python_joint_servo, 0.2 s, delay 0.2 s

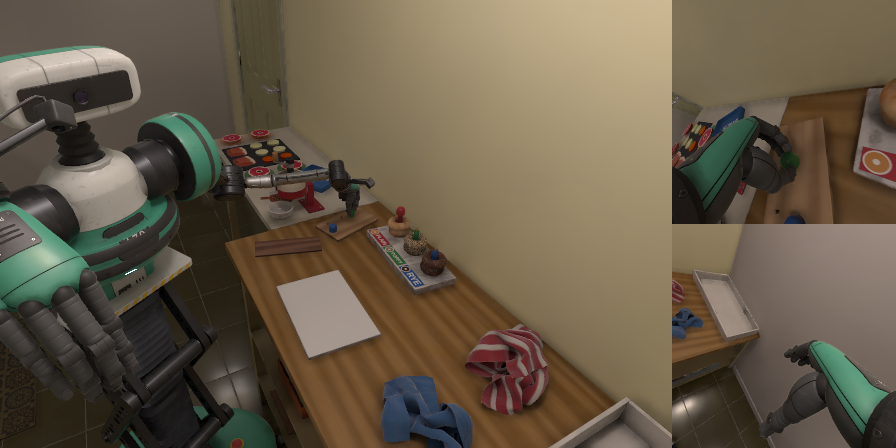R joints -5 132 36 100 117 -71 33, 447 -262 537, 0 0 -100, 100 0 0, 96, tips 15 -12 123, 21 106 124, 4 106 125, -13 107 122, -28 104 102. L joints -30 39 51 91 13 -80 67, 164 743 62, -1 2 -100, 20 -98 -2, 20, tips 15 -29 124, 23 -64 125, 7 -65 125, -9 -40 59, -21 -39 54. Torso joints 372. Base. Camera 785 -367 841, -44 71 -55, 85 53 0
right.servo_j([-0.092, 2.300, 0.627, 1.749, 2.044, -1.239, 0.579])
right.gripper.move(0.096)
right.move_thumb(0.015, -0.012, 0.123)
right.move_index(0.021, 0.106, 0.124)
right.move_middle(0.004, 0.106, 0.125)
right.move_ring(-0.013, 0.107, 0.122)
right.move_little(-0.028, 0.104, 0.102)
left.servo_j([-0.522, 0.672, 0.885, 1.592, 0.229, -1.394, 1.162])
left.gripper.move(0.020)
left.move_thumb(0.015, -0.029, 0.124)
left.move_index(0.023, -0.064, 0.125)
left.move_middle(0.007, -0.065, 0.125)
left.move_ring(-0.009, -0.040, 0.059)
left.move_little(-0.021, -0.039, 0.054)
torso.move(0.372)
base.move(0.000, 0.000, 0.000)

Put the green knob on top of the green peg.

right.servo_j([-0.095, 2.301, 0.626, 1.750, 2.043, -1.236, 0.580])
left.servo_j([-0.426, 0.815, 0.840, 1.636, 0.268, -1.592, 1.191])
left.gripper.move(0.005)
left.move_thumb(0.016, -0.035, 0.123)
left.move_index(0.023, -0.061, 0.124)
left.move_middle(0.006, -0.062, 0.124)
left.move_ring(-0.010, -0.040, 0.059)
left.move_little(-0.021, -0.040, 0.053)
